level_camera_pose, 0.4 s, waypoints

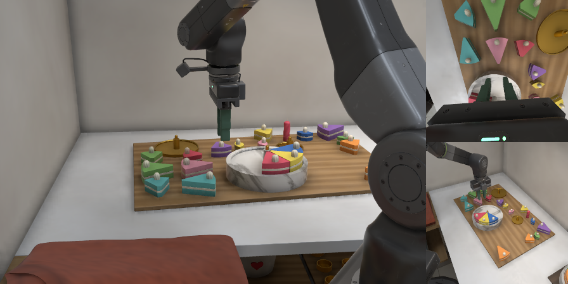R 23 350 1025, 0 100 0, -16 0 99, 26. Base. Camera 462, 0 34 94, 100 0 0
R506587506500600500484500599026 B500500500

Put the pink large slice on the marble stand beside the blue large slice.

R486594505500600500484500599026
